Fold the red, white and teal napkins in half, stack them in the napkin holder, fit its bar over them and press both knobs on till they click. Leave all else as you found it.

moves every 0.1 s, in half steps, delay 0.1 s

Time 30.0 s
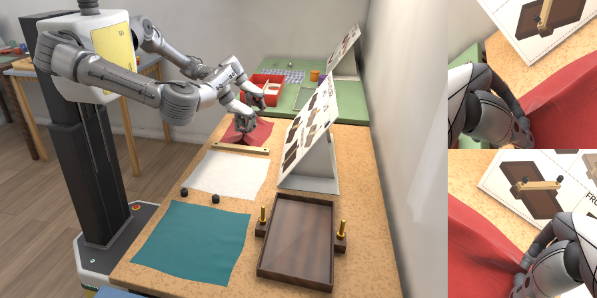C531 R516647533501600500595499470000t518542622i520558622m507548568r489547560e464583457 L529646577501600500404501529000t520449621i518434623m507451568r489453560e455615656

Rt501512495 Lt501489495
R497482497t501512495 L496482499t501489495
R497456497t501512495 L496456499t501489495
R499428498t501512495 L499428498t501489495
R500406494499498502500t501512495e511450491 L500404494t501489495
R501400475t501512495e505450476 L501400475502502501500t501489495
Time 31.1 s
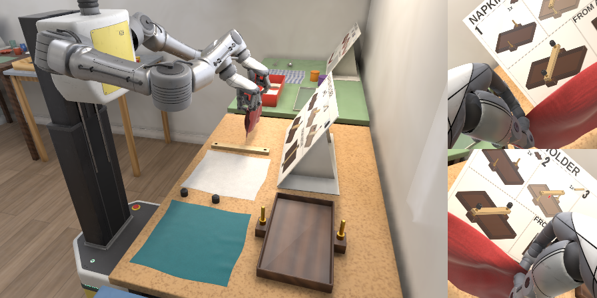C531 R518616514503600499596497471000t518542622i520558622m507548568r489547560e462566442 L532616559503600499404503529000t520449621i518434623m507451568r489453560e475605644

R510474395499502498500t501512495e456486424 L510474395499502496500t501489495
R510474395497500495500t501512495 L510474395497500495500t501489495
R511474393497500495500t501512495 L511474393497500495500t501489495
R511474393499500496500t501512495 L511476393499500496500t501489495
R511474393499500496500t501512495 L512476395498502493500t501489495
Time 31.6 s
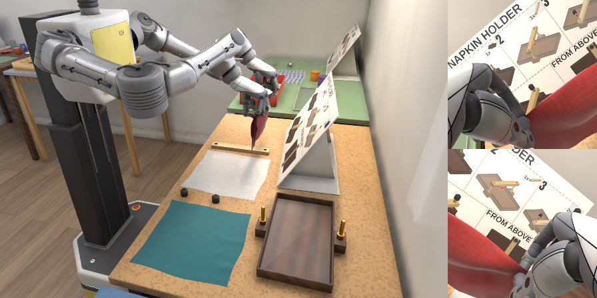C531 R522610486506600498595493470000t518542622i520558622m507548568r489547560e450560421 L536610530506600498405506530000t520449621i518434623m507451568r489453560e489604618

R511474393497502495500t501512495 L512476395t501489495e527474408
R508478409t501512495 L510478411497500495500t501489495
R505482433499500498500t501512495 L506482431t501489495
R503488461499500498500t501512495 L504488459t501489495
R500494487t501512495 Lt501489495
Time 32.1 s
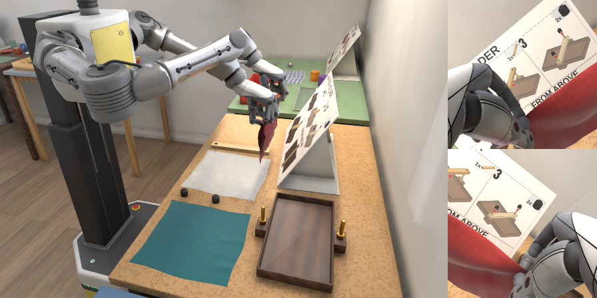C531 R525604462509599497595490470000t518542622i520558622m507548568r489547560e436555407 L539604506509600498405509530000t520449621i518434623m507451568r489453560e496598595

Rt501512495 L499498504t501489495
R499498504t501512495 L498500506499500498500t501489495
Rt501512495 Lt501489495
Rt501512495 Lt501489495
Rt501512495 Lt501489495
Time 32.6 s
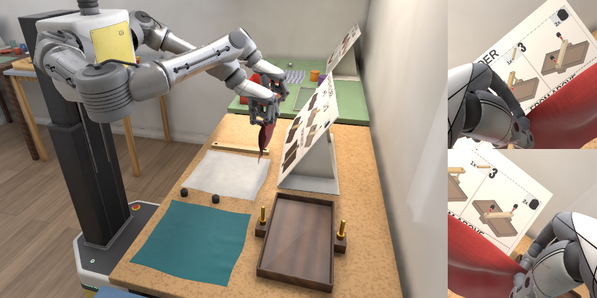C531 R525604461510599496595490470000t518542622i520558622m507548568r489547560e435555406 L539604506510599497405511530000t520449621i518434623m507451568r489453560e496597593

R499498504t501512495 Lt501489495
R498498506t501512495 L499498504t501489495
R498498506t501512495 Lt501489495
Rt501512495 Lt501489495
Rt501512495 Lt501489495
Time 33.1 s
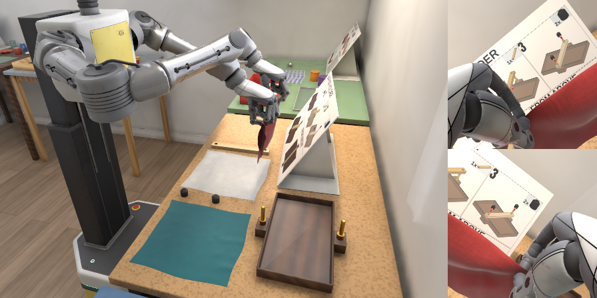C531 R525604461510599496595490470000t518542622i520558622m507548568r489547560e435555407 L539604506510599497405511530000t520449621i518434623m507451568r489453560e496598593

Rt501512495 Lt501489495
Rt501512495 Lt501489495
Rt501512495 Lt501489495 B500498500
Rt501512495 Lt501489495 B501490500
Rt501512495 Lt501489495 B501479500
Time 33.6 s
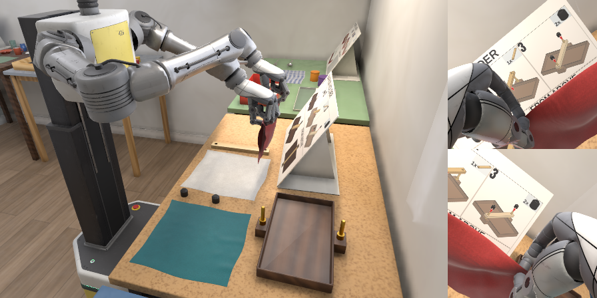C531 R525604461510599496595490470000t518542622i520558622m507548568r489547560e435555406 L539604506510599497405511530000t520449621i518434623m507451568r489453560e496598593

Rt501512495 Lt501489495 B502467500
Rt501512495 Lt501489495 B503456500
Rt501512495 Lt501489495 B503447501
Rt501512495 Lt501489495 B503441501
Rt501512495 Lt501489495 B504437500
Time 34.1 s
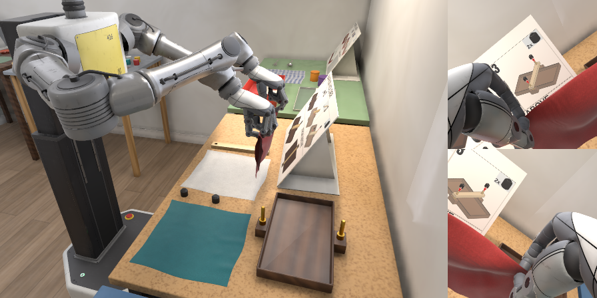C531 R520604439510599496595490470000t518542622i520558622m507548568r489547560e431555388 L534604484510599497405511530000t520449621i518434623m507451568r489453560e491597574

Rt501512495 Lt501489495 B504435500
Rt501512495 Lt501489495 B504435500
Rt501512495 Lt501489495 B504438500
Rt501512495 Lt501489495 B503443500
Rt501512495 Lt501489495 B503450500
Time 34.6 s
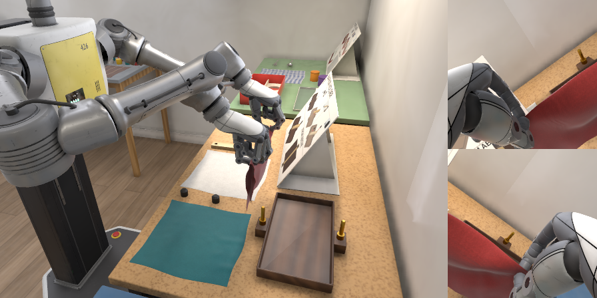C531 R512604405510599497595490470000t518542622i520558622m507548568r489547560e423555354 L526604450510599497405511530000t520449621i518434623m507451568r489453560e483598541

Rt501512495 Lt501489495 B503458500
Rt501512495 Lt501489495 B502469500
R500498506500500500500t501512495 Lt501489495 B501480500
Rt501512495 Lt501489495
Rt501512495 Lt501489495
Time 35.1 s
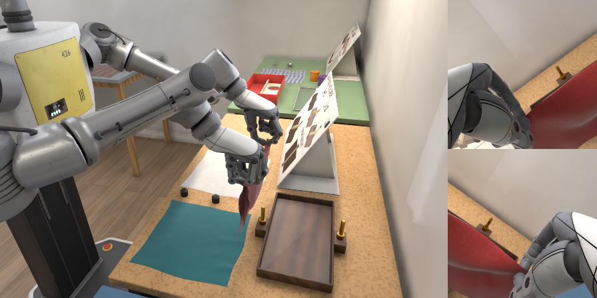C531 R507604388510599497595490470000t518542622i520558622m507548568r489547560e418555335 L521604433510599497405511530000t520449621i518434623m507451568r489453560e478598521

Rt501512495 Lt501489495
Rt501512495 Lt501489495
R497500495t501512495 L497498497t501489495
Rt501512495 Lt501489495
Rt501512495 Lt501489495
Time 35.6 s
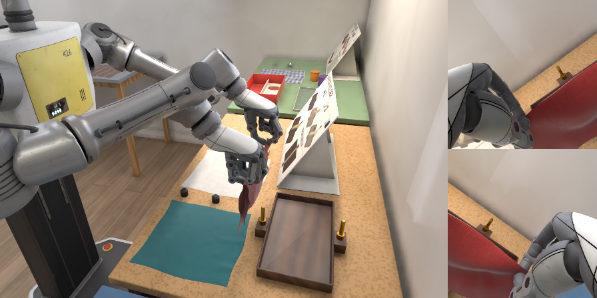C531 R508604389510599497595490470000t518542622i520558622m507548568r489547560e418555334 L522604434510599497405511530000t520449621i518434623m507451568r489453560e478598521

Rt501512495 Lt501489495
Rt501512495 Lt501489495
Rt501512495 Lt501489495
Rt501512495 Lt501489495
Rt501512495 Lt501489495
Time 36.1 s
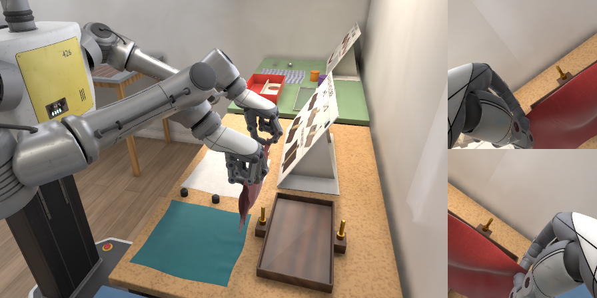C531 R508604389510599497595490470000t518542622i520558622m507548568r489547560e418555334 L522604434510599497405511530000t520449621i518434623m507451568r489453560e478598521

Rt501512495 Lt501489495
Rt501512495 Lt501489495
Rt501512495 Lt501489495
Rt501512495 Lt501489495
Rt501512495 Lt501489495
R499498502t501512495 L499498502t501489495
R516494494t501512495 L514494496t501489495
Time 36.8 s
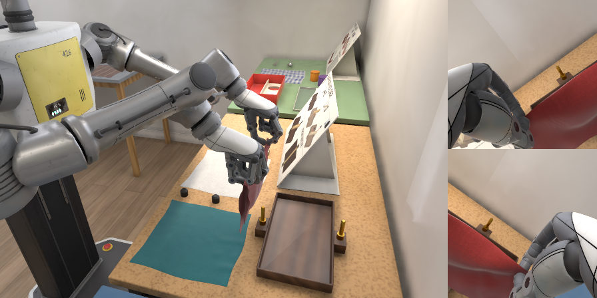C531 R508604389510599497595490470000t518542622i520558622m507548568r489547560e418555334 L522604434510599497405511530000t520449621i518434623m507451568r489453560e478598521

R537488486499500496500t501512495 L533488489499500498500t501489495
R563490477498500493500t501512495 L556490481497500495500t501489495
R584498471498500493500t501512495 L574496474498500493500t501489495
R594510471498500493500t501512495 L586510471496500493500t501489495
R594520471498500493500t501512495 L590522470496500493500t501489495
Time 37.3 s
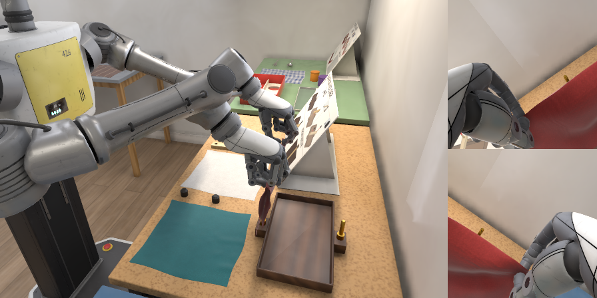C531 R521603384513599496595487470000t518542622i520558622m507548568r489547560e422556338 L533603430513599497405513530000t520449621i518434623m507451568r489453560e480593517

R592528471498500491500t501512495 L591530473496500493500t501489495e504482464
R591532473498500491500t501512495 L591530473497500491500t501489495e504478457
R585536475497500491500t501512495 L585534475t501489495e500482452
R576538476t501512495 L576538476496500493500t501489495e496486449
R553542484498500493500t501512495 L553542484t501489495
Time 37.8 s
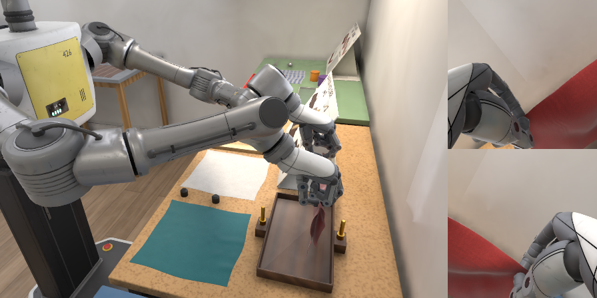C531 R546611376517598495594482471000t518542622i520558622m507548568r489547560e433561350 L558611422517598495406518529000t520449621i518434623m507451568r489453560e481588506

R527544493t501512495 L527544493t501489495
R507544498t501512495 L506544500t501489495
R496544501t501512495 L496546501t501489495
R490544505t501512495 L491546503t501489495
R488542507t501512495 L488542505t501489495
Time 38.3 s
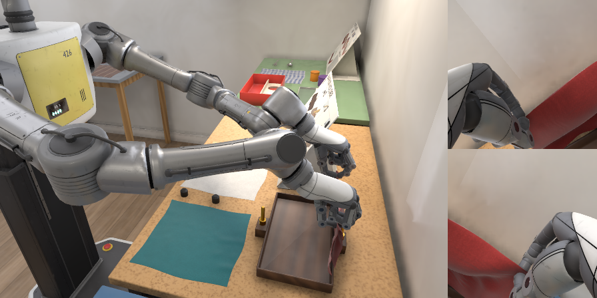C531 R554624374520598494593479471000t518542622i520558622m507548568r489547560e437568357 L566624419519598494406520529000t520449621i518434623m507451568r489453560e479590501

R483536508t501512495 L481538507t501489495
R476536510t501512495 L476534510t501489495
R466538511501500504500t501512495 L467538511501500502500t501489495
R456540514503500511500t501512495 L458540515503500509500t501489495
R449540516504500514500t501512495e488526492 L449542516505500512500t501489495e491520516
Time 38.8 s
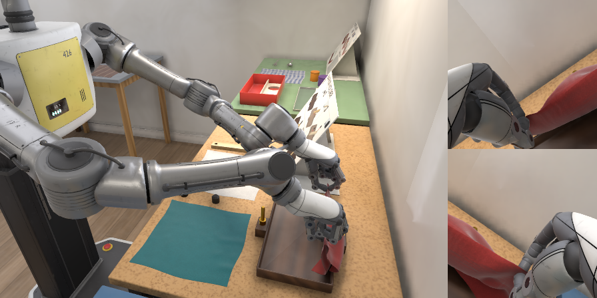C531 R549635375519598494594480471000t518542622i520558622m507548568r489547560e435573355 L561635421519598494406520529000t520449621i518434623m507451568r489453560e476598504

R447538518505500512500t501512495 L447540518504500514500t501489495
R445538517505500512500t501512495 L446538520502500513500t501489495
R447536518502500513500t501512495 L447536518503500511500t501489495
R451534517502500513500t501512495 L451532517505500512500t501489495
R460526515503500509500t501512495 L461526513503500509500t501489495
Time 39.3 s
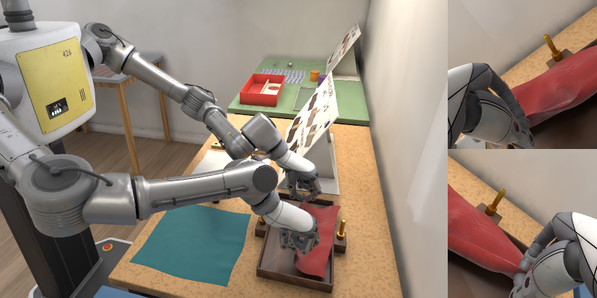C531 R535646380508600497595492470000t518542622i520558622m507548568r489547560e429578350 L547646425508600497405509530000t520449621i518434623m507451568r489453560e472606511

R468520509502500507500t501512495 L470520510502500507500t501489495
R477514508503500505500t501512495 L477514508502500507500t501489495i502513495
R488506505t500508496i501493496m500500502r500499502 Lt500494497i502510496m500501502r500501501
R495500503499500502500t500499499i500502500m500497504r500498505 L495500503t498507500i500504499m500502507r500502505
Rt498491500i498510501m500499507r500496508 Lt497517501i500498500m500501507r500503509
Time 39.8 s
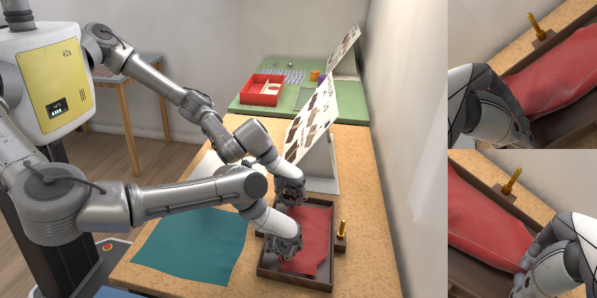C531 R528652382502600500595498470000t518542622i520558622m507548568r489547560e427580349 L540652427502600499405502530000t520449621i518434623m507451568r489453561e470610513

Rt498490501i498512502m499500510r500497508 Lt497519501i500496500m500502509r500502509
Ri498511502r500499506 Li499494501m500502505
Ri499504501r500500504 Lt499506500i499497500m500501504r500500503
Ri500501500m500500502 Lm500499502
hold
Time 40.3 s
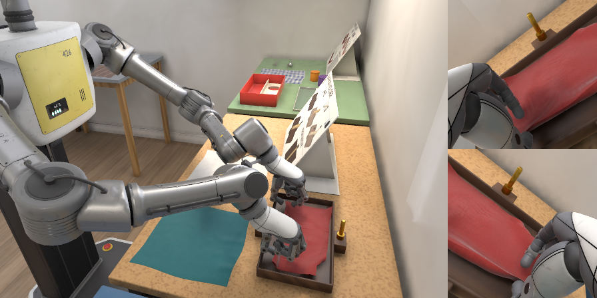C531 R528652382502600499595498470010t517532622i518570624m506547579r489543571e427580349 L540651427501600499405502530010t517468622i518430623m507454579r489456571e470609513

hold
R495482503t500498500i500502500 L495486503t500503500i500499500
R491466503 L491470503t499504500
R484448506 L483450508t500502500i500499500e512484510
R472436510 L474436509e514482515
R463422514 L463422514
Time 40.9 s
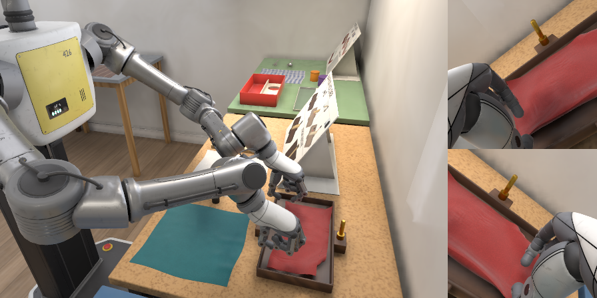C531 R526646382502600499595498470013t516530622i518572624m507547580r489543572e426577346 L538646428502600499404502530014t516471622i518429623m507453580r489456571e471608515

R454416522t500498500i500501500 L454416520t500502500i500498500
R449424539t499495500i499505500e489472482 L449424537t499505500i499494500
R447442559t499492500i499507500 L451444561502502501500t499507500i499493500
R452470580t499494500 L456470579
R458490594501502502500 L463490591
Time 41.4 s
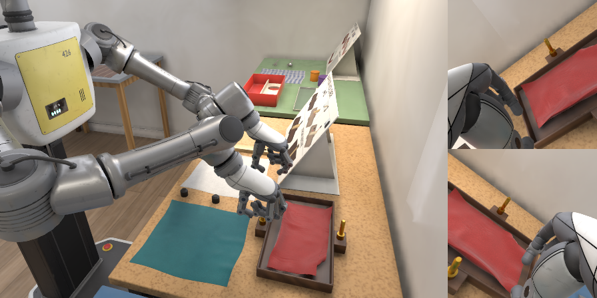C531 R514627390503600499595497470019t516526622i517576624m507547580r489543572e423568340 L526627436503600499405503530020t516475622i517423624m507453580r489456571e473606524

R460502599 L465502596501502502500e480512590
R460504599 L465504598
R459504596499502502500 L465504596501502502500
R460502594 L465504596
R460502594 L465504596
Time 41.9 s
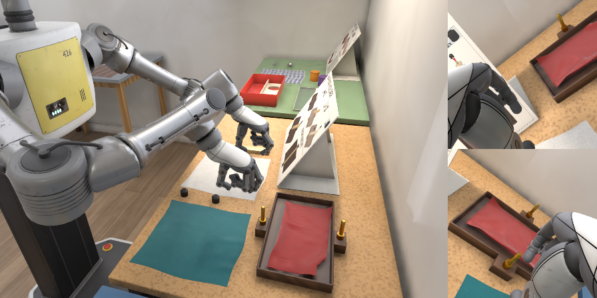C531 R503626416502600500595498469024t515522622i517579624m507547580r489543572e431569349 L517627461502600499405502532024t515478622i517421624m507453580r489456571e466610548

R462504595499500502500 L465504596501502502500
R462504595499502502500e538522568 L466506594
R460504594 L466504594e448486591
R458504594502502501500 L464504594501502502500e443478594
R461502591e538484576 L465502590e440474589
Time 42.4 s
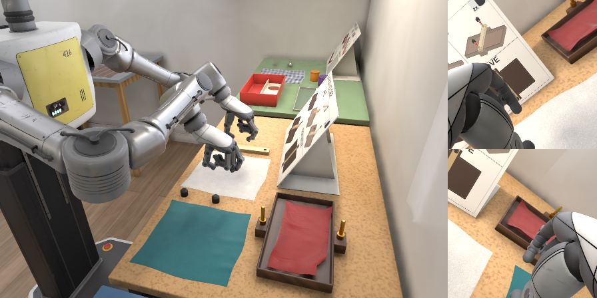C531 R493628442501600500594499467024t515522622i517579624m507547580r489543572e442574367 L508628487501600500405501533025t515478622i517421624m507453580r489456571e453610573

R468502574e536462569 L470502573
R476500551499500502500e526464547 L481502551
R486500525e513482527 L489502524
Re504494507
L499496498
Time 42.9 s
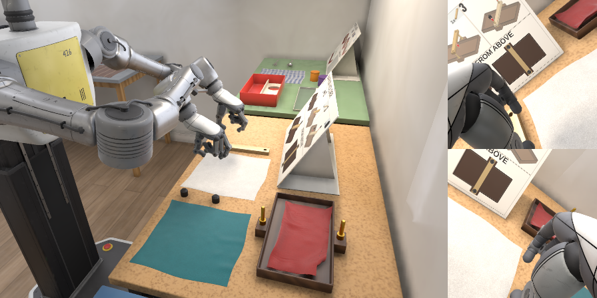C531 R486629459500600500594500467024t515522622i517579624m507547580r489543572e449568382 L502629504500600500406500534025t515478622i517421624m507453580r489456571e441605589

hold
hold
hold
R497498497 L496498499
L497498497
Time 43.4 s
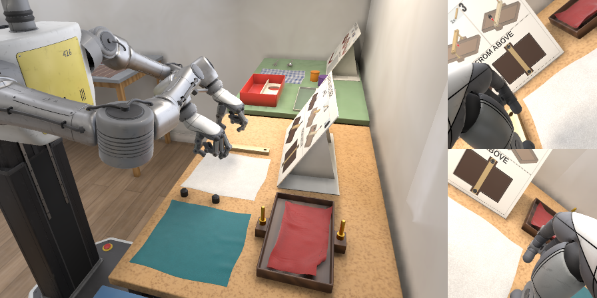C531 R486629459500600500594500467024t515522622i517579624m507547580r489543572e449568382 L502629504500600500406500533025t515478622i517421624m507453580r489456571e441604589

hold
hold
hold
R501520496 L503520497
R508546494501502498500 L508546494500502500500
